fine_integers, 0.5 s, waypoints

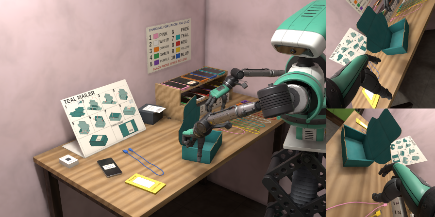R 465 -194 131, 13 2 -99, 64 77 10, 63, tips 15 8 124, 24 85 125, 7 86 125, -10 40 66, -22 39 59. L 404 290 136, 13 1 -99, -65 76 -8, 96, tips 15 12 123, 24 -106 124, 7 -106 126, -10 -40 66, -21 -39 59. Base. Camera -96 1638 921, 40 -84 -38, -91 -42 -2
46528,-19373,13097,10330,28381,970,6265,1481,776,12426,2373,8527,12548,673,8557,12485,-971,4012,6594,-2150,3903,5929,40437,28965,13614,-10489,28264,-512,9600,1480,1184,12302,2412,-10551,12440,661,-10615,12551,-969,-4001,6595,-2101,-3904,5919,0,0,0

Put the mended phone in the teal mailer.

46529,-19347,13053,10323,28390,976,6219,1488,785,12428,2393,8541,12553,677,8574,12488,-973,4018,6581,-2142,3894,5943,40446,28963,13590,-10486,28269,-514,9600,1486,1203,12346,2399,-10548,12482,654,-10588,12520,-974,-3993,6597,-2071,-3907,5919,4185,4198,-847
